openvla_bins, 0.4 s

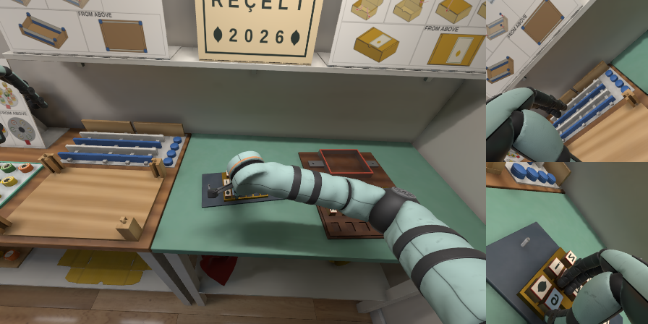R -22 82 582, -3 71 70, -16 -70 70, 30, tips 13 18 105, 19 60 105, 5 60 106. L -358 -70 314, -3 71 70, 13 70 -71, 81, tips 13 10 103, 18 -89 104, 3 -90 105. Base. Camera 508, 3 -71 -70

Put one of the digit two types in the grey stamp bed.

159 122 121 128 131 130 94 128 129 128 128 128 128 128 128 127 128 128 128 128 128 128 255 128 128 128 128 128 128 128 128 128 128 128 128
